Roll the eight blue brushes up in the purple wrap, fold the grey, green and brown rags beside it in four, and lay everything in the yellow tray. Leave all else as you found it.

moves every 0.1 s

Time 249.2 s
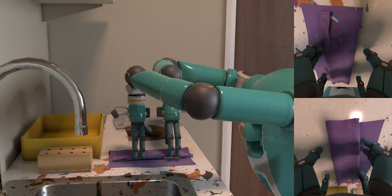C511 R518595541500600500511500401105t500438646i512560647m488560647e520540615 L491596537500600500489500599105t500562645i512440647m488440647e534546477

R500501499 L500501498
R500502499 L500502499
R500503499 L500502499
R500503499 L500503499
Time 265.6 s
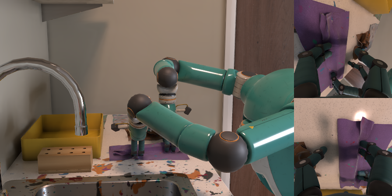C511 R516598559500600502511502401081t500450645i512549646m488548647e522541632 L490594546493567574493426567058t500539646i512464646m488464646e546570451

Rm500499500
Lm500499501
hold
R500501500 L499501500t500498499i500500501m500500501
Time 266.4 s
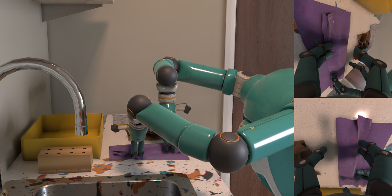C511 R515596558500600503511503401081t500450645i512549646m488547647e522540630 L490595545493567574493426567050t500535645i512468646m488468646e546571451

R488494495 L500504499t500496500i500503500m500503500
R484497496 L500503499
R481499497 L500503498t500499500i500499500m500499500
R481501498 L500503498t500497500i500502500m500502500
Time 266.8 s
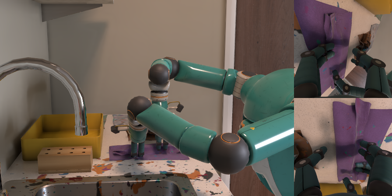C511 R508595556500600503511503401082t500450645i512549646m488548647e521540627 L490595544493567574493426567045t500533645i512471646m488471646e546571450

R482502499 L500503499t500498500
R485504500 Lt500498500
R490505502 Lt500495499i500503500m500503500
R494505503 Lt500499500i500499501m500500501
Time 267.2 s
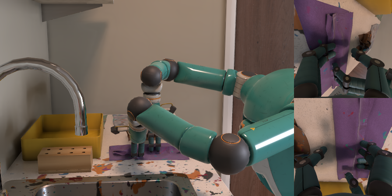C511 R502597557500600503511503401082t500450645i512549646m488548647e521542626 L490596544493567573493426567037t500529645i512474646m488474646e546571450

R497505503 Lm500498501
R499505502 Lt500501501i500497501
Lm500497500
R500502500 Li500497500m500497500
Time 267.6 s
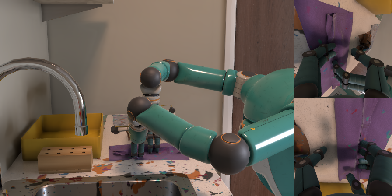C511 R502598557500600503511503401082t500450645i512549646m488549647e521543627 L490596544493567573493426567039t500530646i512473647m488474646e546571450

Lm500497500
Rm500500499
R500502500 Li500497501m500496501
Rm500501500
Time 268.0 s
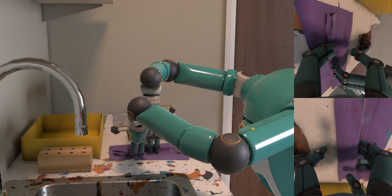C511 R502598557500600503511503401082t500450645i512549646m488549646e521543627 L490596544493567574493426567040t500529646i512473646m488473647e546571450

Li500496501
hold
L500501498t500498500i500501500m500501500
L500499495499500500500t500494498i500504499m500503499
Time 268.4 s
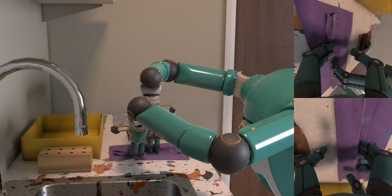C511 R502598557500600503511503401082t500450645i512549646m488549646e521543627 L490596544493568573493426567038t500528646i512473647m488473647e547571450

L501497491t500494500i500505500m500505500
L501494486499500500500t500497500i500502500m500502500
Ri500499500 L502494481i500501500m500501500
Ri500499501 L504495479
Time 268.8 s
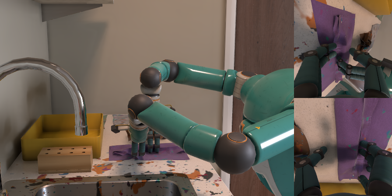C511 R502598557500600503511503401082t500450645i512549646m488549646e521543627 L491593537493569572493427568031t500524645i512476646m488476646e549570447

L506498480t500496499i500503499m500503499
L509500483499500500500t500495500i500504500m500504500
L512501487498500500500i500509500m500509500
L514502491498500499500t500496501i500503501m500503501
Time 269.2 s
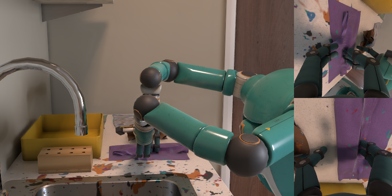C511 R502598557500600503511503401082t500450645i512549647m488549646e521543627 L496593530492570571493428570020t500519645i512482646m488482646e554569441

L515504496498500499500t500496500i500504500m500504500
L516505500498500500500t500495500i500505500m500505500
L516506502497500500500t500495500
L513507503t500495500i500505500m500505500
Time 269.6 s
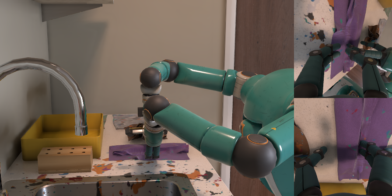C511 R502598557500600503511503401082t500450645i512549647m488549647e521543627 L503596530493572569492431572010t500514645i512487646m488487646e557568437

Ri500499500 L509507504498500499500t500495500i500505500m500505500
L505507503t500495500i500505500m500505500
Rm500500501 L502506502t500495500i500505500m500505500
L501506501t500495500i500505500m500505500
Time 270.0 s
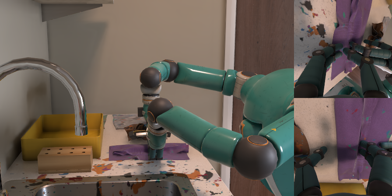C511 R502598557500600503511503401082t500450645i512549647m488549647e521543627 L505599531493573568492432573000t500508645i512492647m488492647e557569437

L500505501t500499500i500501500m500501500
Lt500496499i500503499m500503499
Ri500500499 Lt500493497i500506498m500506498
Lt500491496i500506497m500506497
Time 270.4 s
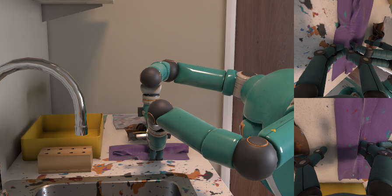C511 R502598557500600503511503401081t500450645i512549646m488549647e521543627 L505599531493573568492432573000t500504645i512496646m488496646e557569437

Li500506498m500506498
Rm500500499
R500500500 L500501500i500505498
Ri500500501
Li500505498
hold
